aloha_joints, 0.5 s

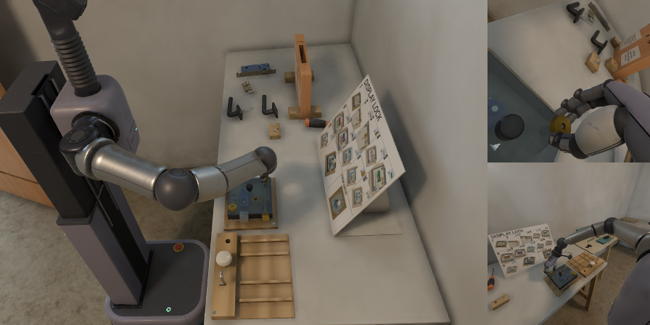R joints 93 35 64 90 125 39 127, 490 -6 861, 0 0 -100, 7 100 0, 17, tips 10 24 104, 21 51 105, 5 55 105, -8 36 47. Torso joints 780. Base. Camera 525 -853 1778, -8 71 -70, 100 2 -9
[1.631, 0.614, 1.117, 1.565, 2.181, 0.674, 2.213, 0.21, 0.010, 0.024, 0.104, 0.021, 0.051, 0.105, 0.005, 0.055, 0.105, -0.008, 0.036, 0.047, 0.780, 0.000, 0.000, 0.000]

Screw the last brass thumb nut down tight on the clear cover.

[1.695, 0.622, 1.032, 1.634, 2.111, 0.539, 2.419, 0.00, 0.019, 0.032, 0.103, 0.019, 0.048, 0.104, 0.004, 0.052, 0.104, -0.008, 0.036, 0.047, 0.780, 0.000, 0.000, 0.000]
